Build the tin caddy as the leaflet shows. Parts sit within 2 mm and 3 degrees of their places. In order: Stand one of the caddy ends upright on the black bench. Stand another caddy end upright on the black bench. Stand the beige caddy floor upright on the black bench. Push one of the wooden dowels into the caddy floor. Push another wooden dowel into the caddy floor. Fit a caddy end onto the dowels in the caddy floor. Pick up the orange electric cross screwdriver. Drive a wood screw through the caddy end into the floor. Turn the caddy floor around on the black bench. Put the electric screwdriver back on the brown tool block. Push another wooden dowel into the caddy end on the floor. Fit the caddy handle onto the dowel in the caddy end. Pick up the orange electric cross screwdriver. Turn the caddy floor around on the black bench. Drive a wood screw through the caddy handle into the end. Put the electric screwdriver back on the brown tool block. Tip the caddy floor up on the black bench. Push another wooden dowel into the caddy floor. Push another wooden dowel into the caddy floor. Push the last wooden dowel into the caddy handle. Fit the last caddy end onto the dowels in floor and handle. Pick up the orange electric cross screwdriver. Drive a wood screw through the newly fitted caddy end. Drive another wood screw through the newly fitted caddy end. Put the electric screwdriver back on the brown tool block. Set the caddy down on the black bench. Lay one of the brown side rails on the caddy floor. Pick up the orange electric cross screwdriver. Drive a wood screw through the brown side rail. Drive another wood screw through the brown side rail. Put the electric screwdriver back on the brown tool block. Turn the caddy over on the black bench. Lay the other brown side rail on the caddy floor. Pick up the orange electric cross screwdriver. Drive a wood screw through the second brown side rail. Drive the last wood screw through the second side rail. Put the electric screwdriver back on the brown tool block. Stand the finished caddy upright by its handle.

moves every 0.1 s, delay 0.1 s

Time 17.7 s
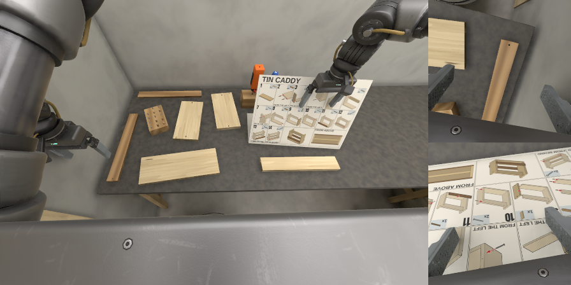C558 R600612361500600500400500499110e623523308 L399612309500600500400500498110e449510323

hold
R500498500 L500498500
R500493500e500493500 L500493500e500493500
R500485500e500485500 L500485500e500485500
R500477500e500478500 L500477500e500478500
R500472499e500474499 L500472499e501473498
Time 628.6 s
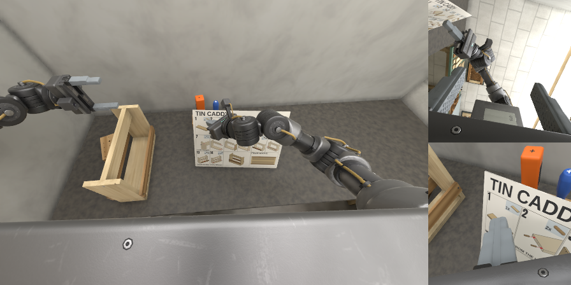C558 R494626354446557562576500566002e593611304 L421580345600500506500400500084e344561270

R507490493500500500540
R508488492500500500540
R508488491500500500540
R508489492500500500528
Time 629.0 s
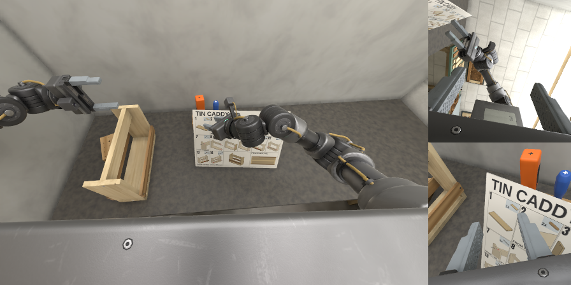C558 R496622351446557562575500566059e595607306 L421580345600500506500400500084e344561270

R508489492
R507489492
R507489492
R506491493
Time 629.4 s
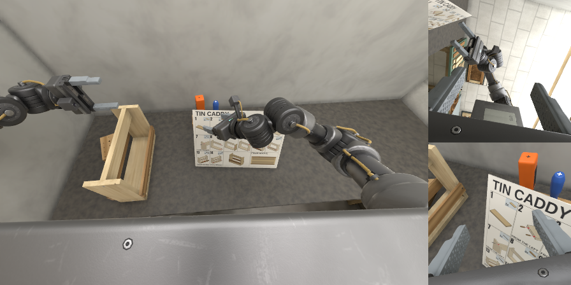C558 R499617347446557562576500566080e596601310 L421580345600500506500400500084e344561270

R505493496
R502497498
R501499499
hold
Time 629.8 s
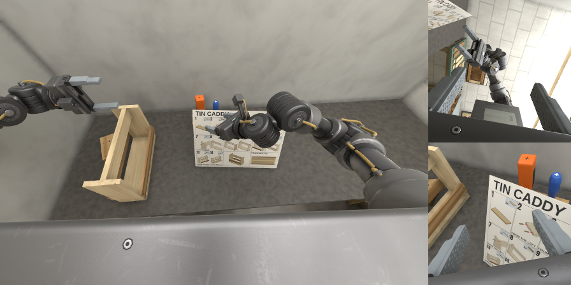C558 R501615346446557562576500566080e597598313 L421580345600500506500400500084e344561270

R500500500
hold
hold
hold
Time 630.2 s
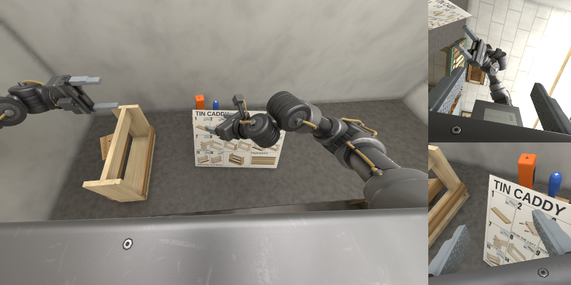C558 R501615346446557562575500566080e597598313 L421580345600500506500400500084e344561270

hold
hold
hold
hold
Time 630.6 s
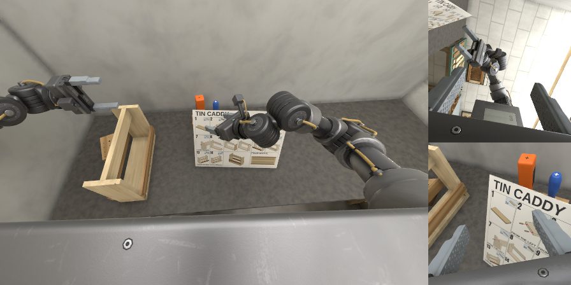C558 R501615346446557562576500566080e597598313 L421580345600500506500400500084e344561270

hold
hold
hold
hold
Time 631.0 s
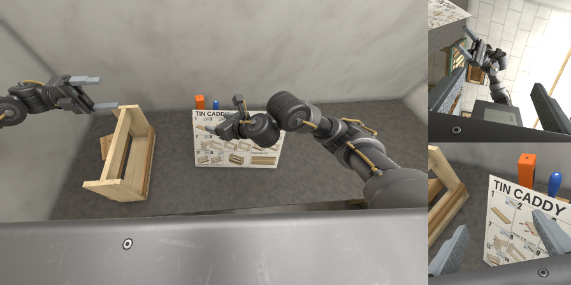C558 R501615346446557562576500566080e597598313 L421580345600500506500400500084e344561270

done
